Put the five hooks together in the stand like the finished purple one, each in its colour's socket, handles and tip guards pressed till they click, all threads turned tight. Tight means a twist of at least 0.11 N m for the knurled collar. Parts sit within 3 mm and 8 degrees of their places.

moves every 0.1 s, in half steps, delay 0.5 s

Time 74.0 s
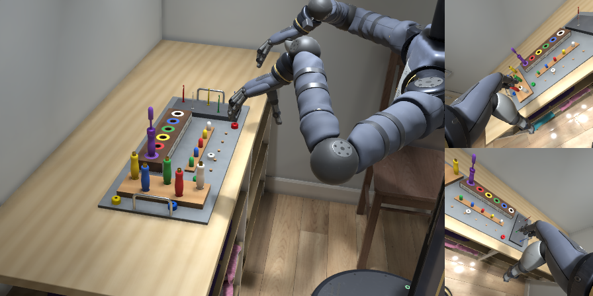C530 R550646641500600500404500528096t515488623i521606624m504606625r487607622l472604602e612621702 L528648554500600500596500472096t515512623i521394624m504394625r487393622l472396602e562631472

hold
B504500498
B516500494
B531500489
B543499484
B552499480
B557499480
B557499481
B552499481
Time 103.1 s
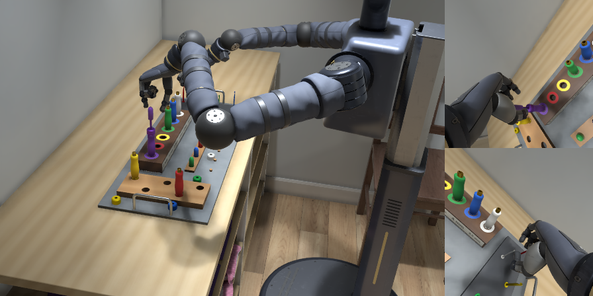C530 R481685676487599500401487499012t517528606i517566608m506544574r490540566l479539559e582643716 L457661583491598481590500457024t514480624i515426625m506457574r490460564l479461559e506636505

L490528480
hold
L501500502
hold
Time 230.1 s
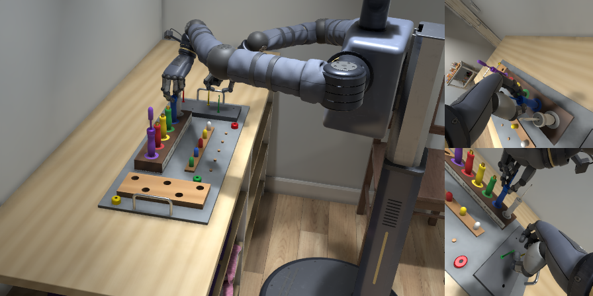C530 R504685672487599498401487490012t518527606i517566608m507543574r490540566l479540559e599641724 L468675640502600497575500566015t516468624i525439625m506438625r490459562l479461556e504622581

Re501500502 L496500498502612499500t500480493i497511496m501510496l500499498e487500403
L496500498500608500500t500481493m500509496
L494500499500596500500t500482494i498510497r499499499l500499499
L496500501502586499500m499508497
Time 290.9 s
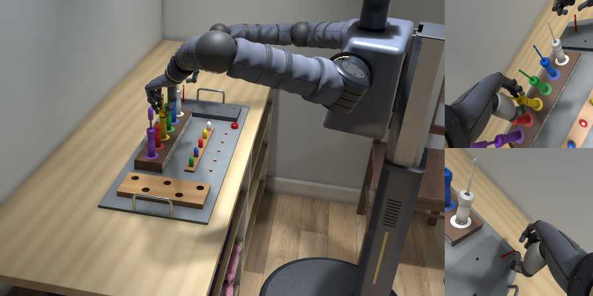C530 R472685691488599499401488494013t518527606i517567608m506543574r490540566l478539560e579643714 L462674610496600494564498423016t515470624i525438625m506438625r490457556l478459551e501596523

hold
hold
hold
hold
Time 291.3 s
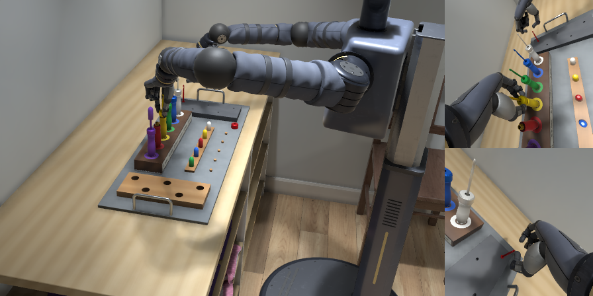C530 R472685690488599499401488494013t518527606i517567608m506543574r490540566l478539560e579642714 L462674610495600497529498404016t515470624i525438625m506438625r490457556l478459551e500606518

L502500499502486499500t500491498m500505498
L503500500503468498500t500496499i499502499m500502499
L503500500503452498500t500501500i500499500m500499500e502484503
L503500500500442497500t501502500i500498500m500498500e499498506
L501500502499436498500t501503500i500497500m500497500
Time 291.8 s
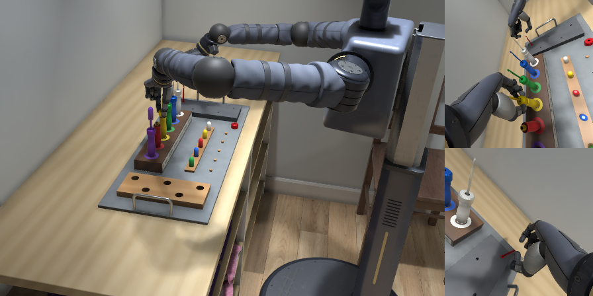C530 R472685691488599499401488494013t518527606i517567608m506543574r490540566l478539560e579642714 L462674610495600497526499403016t515470624i525438625m506438625r490457556l478459551e500607517

L500500503500426500500i500497500
L500500503501416502500
L500498503500408500500i500498500m500498500r500502502l500501502
L500500503500400500500r500501504l500501503
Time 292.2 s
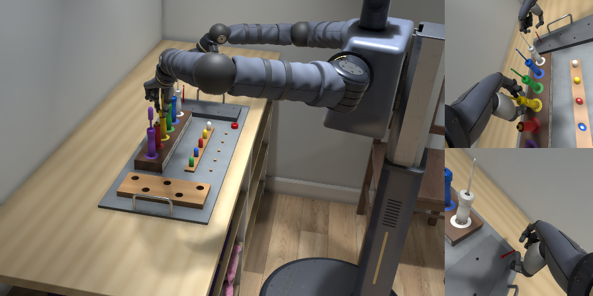C530 R472685690488599499401488494013t518527606i517567608m506543574r490540566l478539560e579643714 L463674610497600498551500414019t514471624i525438625m506436625r490457556l478459551e501605517

L500500503498396501500i499499500r500501503e488494593
L498500501497394500500r500501506l501501505
L498500501499392498500e497508598
L498502501499392498500r500501505l501501504
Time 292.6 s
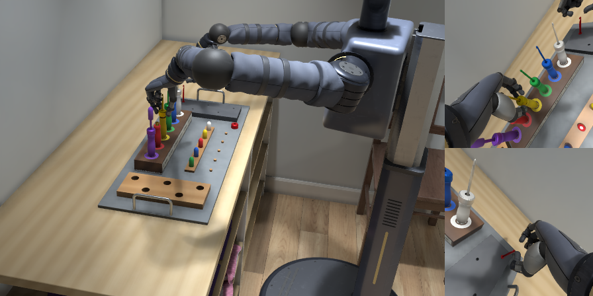C530 R472685690488599499401488494013t518527606i517567608m506543574r490540566l478539560e579643714 L463674611499600497590500456024t515473624i525434625m506434625r490457556l478459551e499604526

L500500500499392498500r500500502l500500502
L502502499499392498500r500500502e511514588
L500502500500392500500r500500501l500500501
L501498502498394501500e517524572
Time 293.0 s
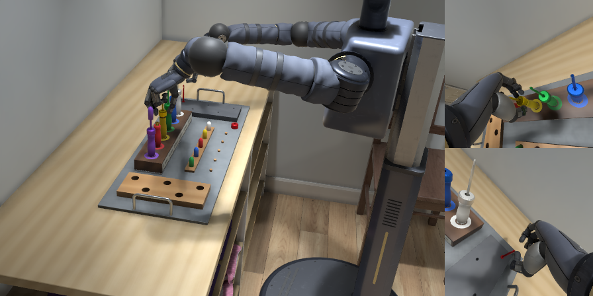C530 R472685691488599499401488494013t518527606i517567608m506543574r490540566l478539560e579642714 L462674611501600497591500542025t515473624i524433625m506433625r490460563l479461557e497604546

L502500499499412498500
L499498498500452500500
hold
hold
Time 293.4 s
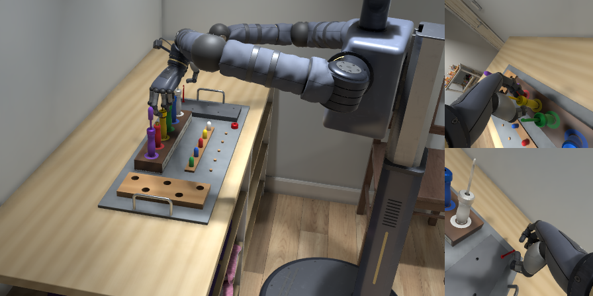C530 R472685690488599499401488494013t518527606i517567608m506543574r490540566l478539560e579642714 L462674611503600499540500592025t515473624i524433625m506433625r490460566l478461559e499609564

hold
L498500501500504500500t500496500i500504500m500505500
L498500501500508500500
L500500500500512500500t500496500i500504500m500505500
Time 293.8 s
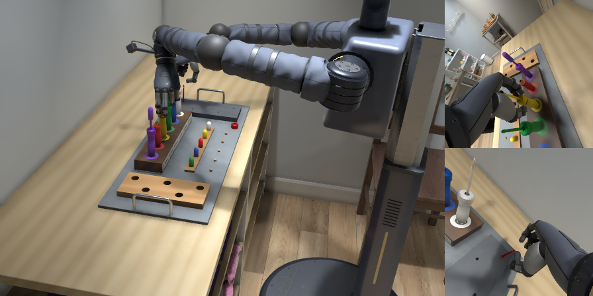C530 R472685691488599499401488494013t518527606i517567608m506543574r490540566l478539560e579642714 L462674611504600500489500599025t515473624i524433625m506433625r490460566l478461560e500613571

L502500499501524502500t500499500i500499500m500500499e497482485
L502500499501558502500t501495499i499502500m500503499r500500499
L502500499500590500500t501489497i499505499m500505498r500500497l501500497
L502500499500606500500t501487496i499507498m500507498e491458435
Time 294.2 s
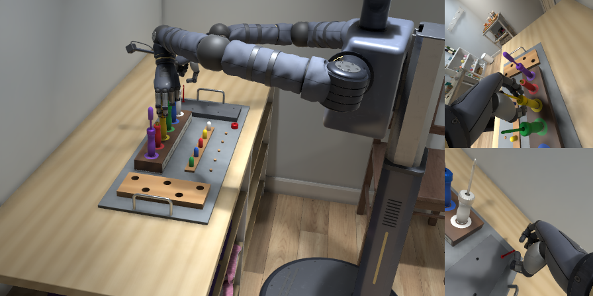C530 R472685691488599499401488494013t518527606i517567608m506543574r490540566l478539560e579642714 L462674611504600500491500600022t515472624i524435625m506435626r490460566l478461560e500613571

L502500499500608500500t500487496i499508498r500500497
L502500499500608500500r500500497l501499497e496464419
L502500499500608500500i499508498
L500500497500608500500r500500497
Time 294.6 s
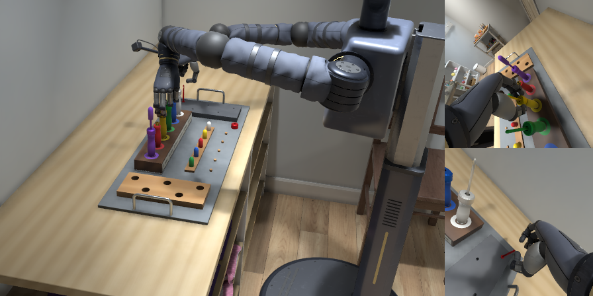C530 R472685691488599499401488494013t518527606i517567608m506543574r490540566l478539560e579642714 L462674611503600499524500597019t515470624i524435626m506437625r490460566l478461559e499607564

L500500497500608497500r500499497l500500498e504494403
L500500497500608497500
L502500499502606499500r500499497l500500498e512508410
L500500497503594500500e514502431
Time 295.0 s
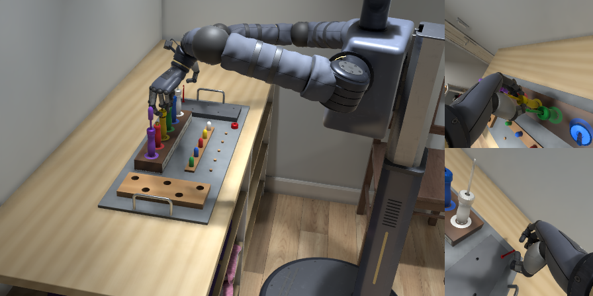C530 R472685691488599499401488494013t518527606i517567608m506543574r490540566l478539560e579642714 L462674611501600497588500548017t516469624i524436626m506438625r490460562l479460555e498600547

L500500497502580499500
L499500498500574500500t499487496r500499499l500499499e508504470
L497500500500568500500
L497500500502562499500
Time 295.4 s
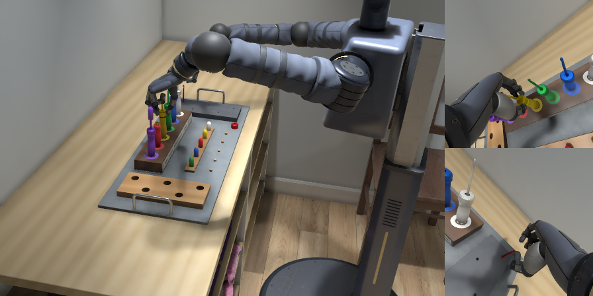C530 R472685690488599499401488494013t518527606i517567608m506543574r490540566l478539560e579642714 L462674611499600496595499468016t516469624i524436626m506438625r490459559l479460553e499600526

L498500501502562499500r499499499l500499499e493562483
L497500500500566500500e491586487
L497500500500572500500e489590505
Re500500500 L497500500500578500500e489584525
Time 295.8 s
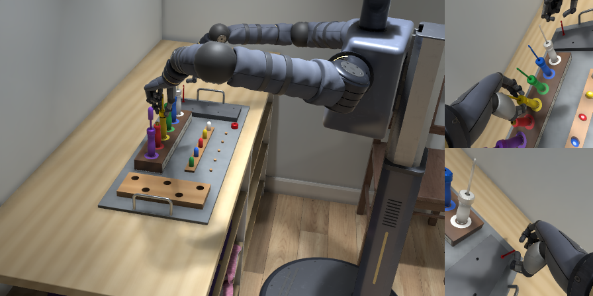C530 R472685691488599499401488494013t518527606i517567608m506543574r490540566l478539560e579643714 L462674610497600497559500419016t515469624i524436626m506438625r490458557l479459552e501601519

L500500500500588500500
L498502501500598500500
L498502501500606500500
L500500500500608500500
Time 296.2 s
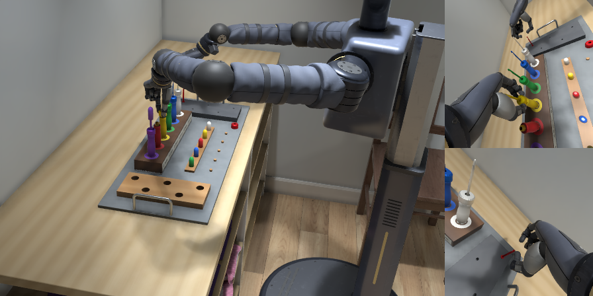C530 R472685690488599499401488494013t518527606i517567608m506543574r490540566l478539560e579643714 L462675610496600499514500401016t515469624i524436626m506438625r490458556l478458551e499617517

L503500500500576500500
L503500500498532501500
hold
hold
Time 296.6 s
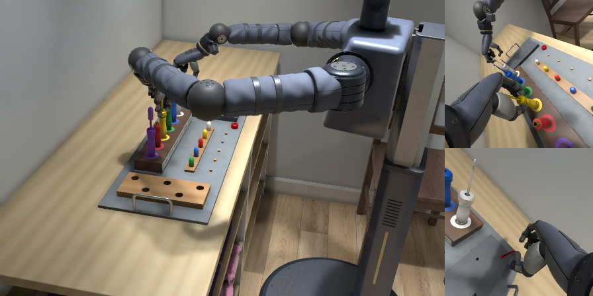C530 R472685690488599499401488494013t518527606i517567608m506543574r490540566l478539560e579642714 L462675610497600502448500414016t515469624i524436626m506438625r490458556l478458551e496626533

hold
hold
L500498500500492500500t500492498i499505499m500503499
L500498500500478500500t500499500i500501500m500501500e502492469
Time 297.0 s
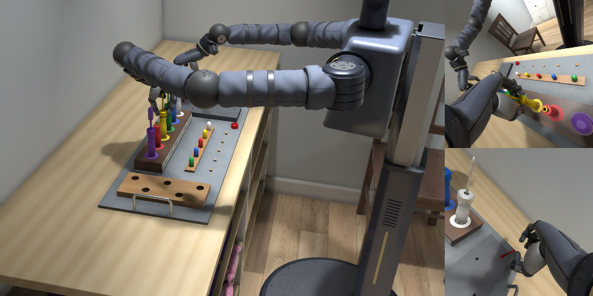C530 R472685691488599499401488494013t518527606i517567608m506543574r490540566l478539560e579642714 L462675611499600504416501445016t515469624i524437626m506438625r490458556l478458551e495626544

L500498500498442501500t500501500i500499500m500499500
L500498497498408501500t500502500i500497500m500498500
L502498496501396502500t501502500i500497500m500497500
L502498499501396502500e519472410
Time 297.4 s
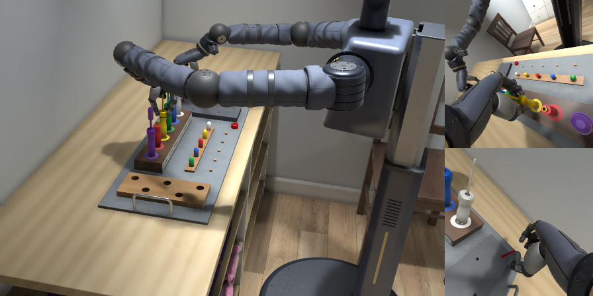C530 R472685691488599499401488494013t518527606i517567608m506543574r490540566l478539560e579642714 L462675611498600503417500445016t514469624i524437626m506438625r490458556l478458551e495626543

L501498502503406500500
Re501498502 L502500503503418500500e514460458
L504502502500426500500t500501500m500499500r500502503l500501501
L501498502500428500500r500502506l501502505e506456491
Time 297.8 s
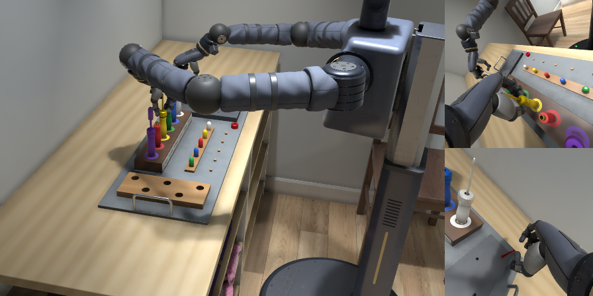C530 R472685691488599499401488494013t518527606i517567608m506543574r490540566l478539560e579642714 L462675610497600500454499411021t514471624i524434626m506435626r490458556l478458551e497625525

L500498500500428500500r500501505l500502504
L501498502500428500500r500500503l501501506
L500500503500422500500t501501500r500500502
L500500503500416500500r500500502l501501504e489486540
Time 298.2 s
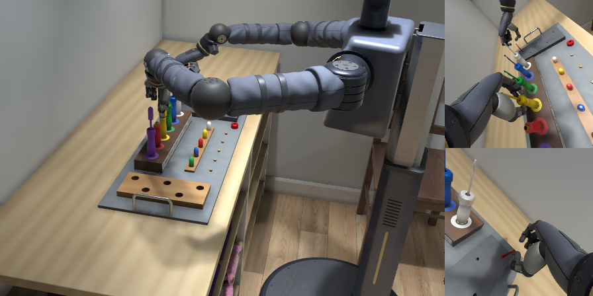C530 R472685691488599499401488494013t518527606i517567608m506543574r490540566l478539560e579642714 L462675610496600499520499402023t514472624i524433626m506434626r490458556l478458551e500617515

L500498503501410502500r500500502l500500502
L497498502500400500500r500500502e484488578
L498500501500392500500r500500502l500500501
L500500503498390501500r500500502
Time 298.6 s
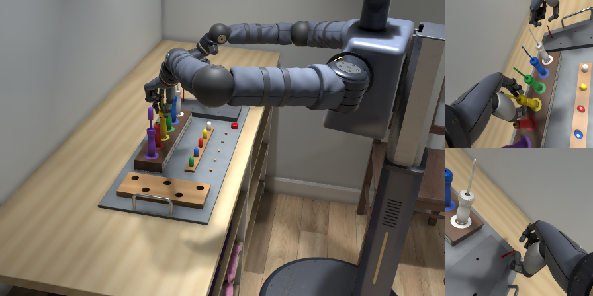C530 R472685690488599499401488494013t518527606i517567608m506543574r490540566l478539560e579642715 L463674610498600497568499426025t514473624i524433626m506433626r490459561l478461556e499611518

L500500503499390498500e493510603
L498500501499388498500
L500502500499388498500e508498600
L502504499499390498500e518474600
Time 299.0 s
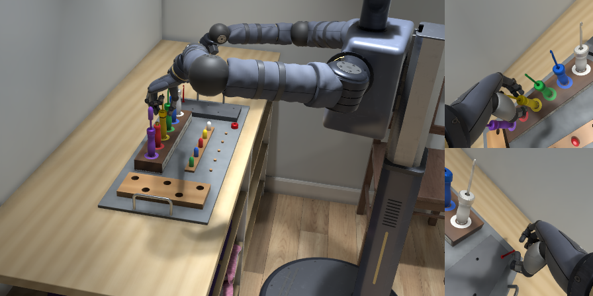C530 R472685690488599499401488494013t518527606i517567608m506543574r490540566l478539560e579642714 L462674611500600497599500489025t515473624i524433626m506433626r490459564l478461559e496609533

L498496501498390501500e521488591
L500496500500390500500
L502500499499410498500e515526556
L499502498499452498500
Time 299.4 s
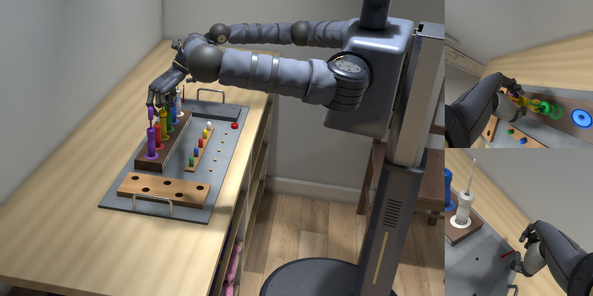C530 R472685691488599499401488494013t518527606i517567608m506543574r490540566l478539560e579642714 L462675611502600498575499566025t515473624i524433626m506433626r490459566l478461560e496611554

hold
hold
hold
L500500500501504502500t500496500i500507499m500506499
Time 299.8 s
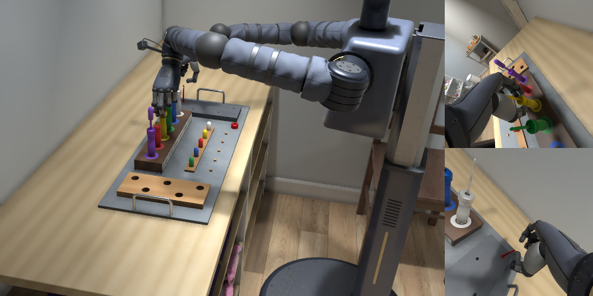C530 R472685691488599499401488494013t518527606i517567608m506543574r490540566l478539560e579642714 L462674611504600500502500600025t515473624i524433626m506433626r490459566l478461560e500612570

L500500500501506502500
L502498499500512500500m500505500
L502498499500524500500t500499500i499501500m501500500
L500500500500558500500t500493498i499503499m500502499r500500499l501500499e493474470
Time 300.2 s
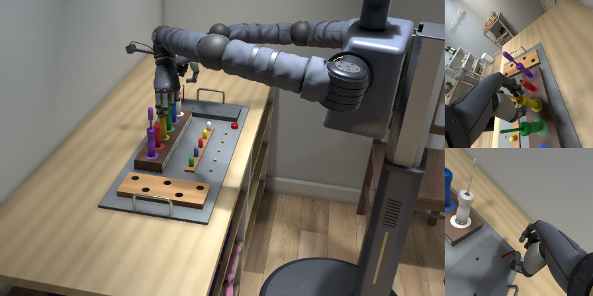C530 R472685691488599499401488494013t518527606i517567608m506543574r490540566l478539560e579642714 L462674611504600500490500599025t515473624i524433626m506433626r490459566l478461560e501612572

L500500500500592500500t501487496i499506498m500505497r500500497l501500497
L502500499500606500500t501485495i499509497m499507497e491458435
L502500499500608500500r500500497l501500497
L502500499500608500500i498509497r500500497l501500497e496464419
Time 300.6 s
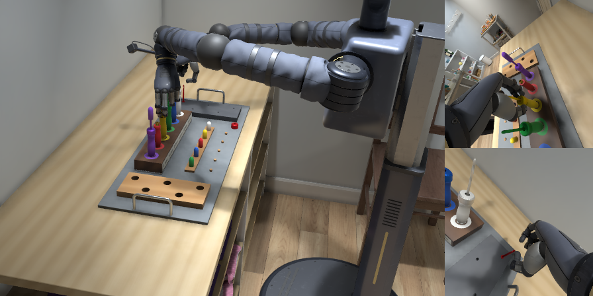C530 R472685690488599499401488494013t518527606i517567608m506543574r490540566l478539560e579642714 L462674611504600500497500600019t515472624i524437626m506437626r490459566l478461560e500611569

L502498499502608499500t500486496
L500500497502608499500r500500497l500500498e501482406
L502500496500608500500r500499497l500500498
L502500496500608500500
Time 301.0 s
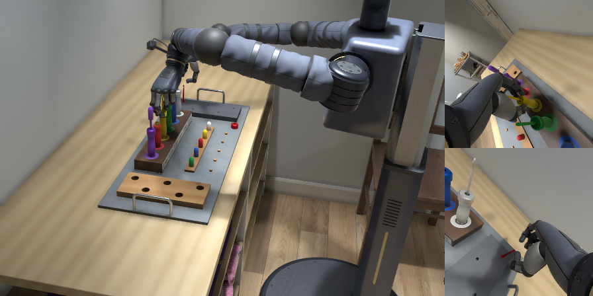C530 R472685691488599499401488494013t518527606i517567608m506543574r490540566l478539560e579642714 L462675611503600498561500579016t516469624i524437625m506438625r490460563l479461557e498603556

L500500497502604499500r500499498l500499498e511508413
L499500498502592499500
L499500498500580500500e511496457
L499500498502572499500t499487496r500499499l500499499
